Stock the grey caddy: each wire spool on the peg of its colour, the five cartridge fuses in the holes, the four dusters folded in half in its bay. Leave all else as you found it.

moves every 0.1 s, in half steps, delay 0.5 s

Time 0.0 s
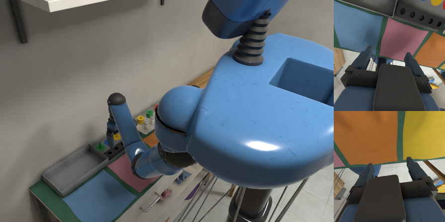C536 R552746554500600500556500583094e573701478 L458720484500600500556500583094e493686417

hold
B500496499
B501486495
B503472491
B504461487
B504455485
B503455485
B503459486
B503468489
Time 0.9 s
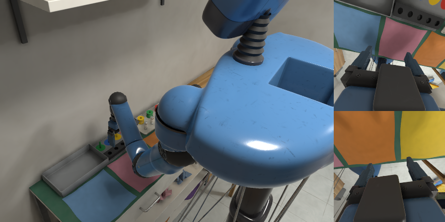C536 R555745556500600501557499582094e575701480 L460720488500600501557499582094e495686419

B502481494
B500493498
hold
R497496495
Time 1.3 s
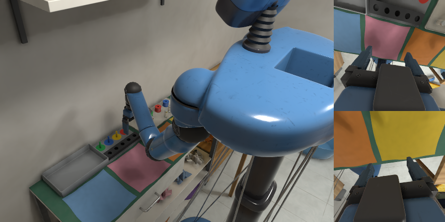C536 R573747576499600500561501579094e587701495 L475720511500600500561500579094e505686438

hold
hold
hold
L502504501
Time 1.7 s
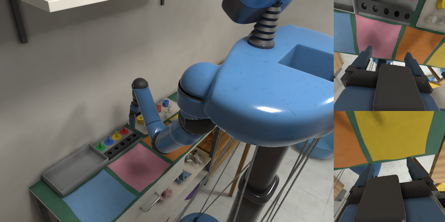C536 R579746581499600500562500578094e594701503 L480720518500600500562500578094e510686448

R499496498e499512502 L499512498e500512500
Re499522504 L499520498e499522502
Re498528506 L499526498e499530502
Re498530508 L500528500e500532500
